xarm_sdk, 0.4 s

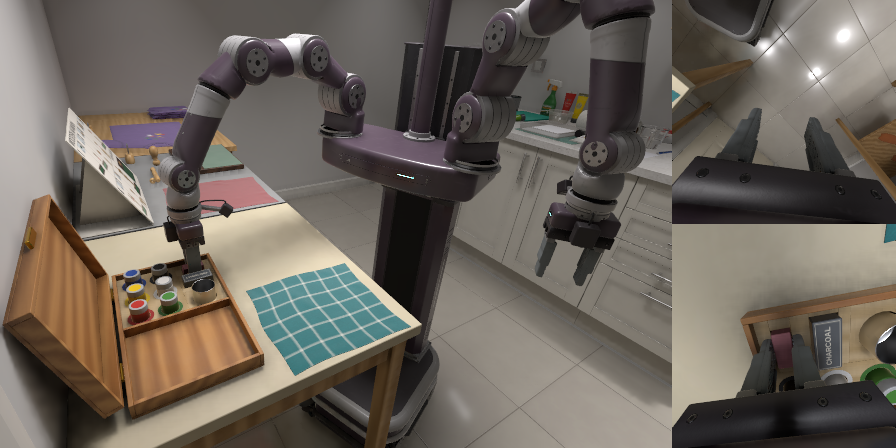R 519 -264 32, 0 0 -100, 37 93 0, 23. L 218 427 169, -1 -1 -100, -29 96 0, 54. Base. Camera 909 404 532, -73 -50 -47, -59 80 6
right.set_servo_cartesian([519.3, -263.6, 31.8, -179.7, -0.1, 158.0])
right.set_gripper_position(209)
left.set_servo_cartesian([218.0, 427.1, 169.2, -179.8, -0.4, -163.3])
left.set_gripper_position(487)
base.move(0.0, 0.0, 0.0)

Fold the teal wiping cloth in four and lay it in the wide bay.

right.set_servo_cartesian([519.0, -264.0, 35.5, -179.7, 0.0, 158.0])
right.set_gripper_position(254)
left.set_servo_cartesian([220.4, 423.4, 167.9, -179.8, -0.4, -163.6])
